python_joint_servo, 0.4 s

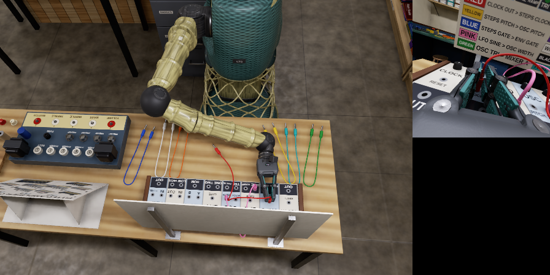R joints 102 12 60 107 3 86 120, 836 142 925, 100 9 -1, 9 -100 -1, 12. Torso joints 522. Base. Camera 1233 19 2160, -46 -10 -88, -8 99 -7
arm.servo_j([1.786, 0.207, 1.043, 1.870, 0.046, 1.501, 2.095])
arm.gripper.move(0.012)
torso.move(0.522)
base.move(0.000, 0.000, 0.000)

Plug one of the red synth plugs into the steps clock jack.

arm.servo_j([1.778, 0.207, 1.042, 1.866, 0.052, 1.493, 2.097])
arm.gripper.move(0.000)
